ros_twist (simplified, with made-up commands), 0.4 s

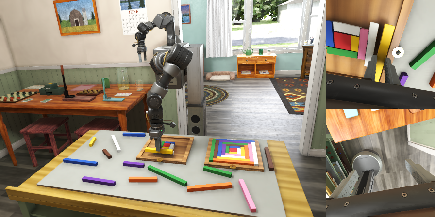R 413 -350 398, 0 0 -100, 0 -100 0, 110. L 5 604 76, 0 0 -100, 1 100 0, 18. Base. Camera -364 1639 711, 28 -89 -35, -96 -27 -8

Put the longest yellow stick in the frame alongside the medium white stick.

right_twist: {linear: {x: 0.000, y: 0.000, z: 0.000}, angular: {x: 0.00, y: 0.00, z: 0.00}}
right_gripper: {position: 0.110}
left_twist: {linear: {x: -0.025, y: -0.012, z: -0.010}, angular: {x: -0.01, y: 0.02, z: 0.02}}
left_gripper: {position: 0.011}
cmd_vel: {linear: {x: 0.000, y: 0.000}, angular: {z: 0.000}}
